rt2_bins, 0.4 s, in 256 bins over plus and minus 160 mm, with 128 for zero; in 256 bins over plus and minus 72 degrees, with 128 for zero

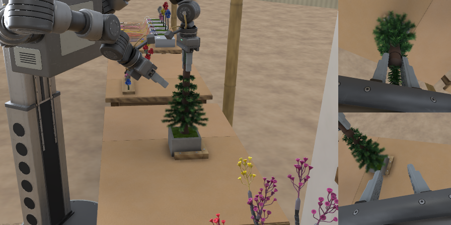R 507 -89 377, 42 61 -67, 82 -57 0, 50. L 506 161 358, 0 0 -100, -70 72 0, 24. Base. Camera 1038 -1239 808, -36 84 -39, 92 40 2

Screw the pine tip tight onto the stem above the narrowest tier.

0 128 128 128 128 128 128 140 128 128 128 128 128 95 164 128 128 128
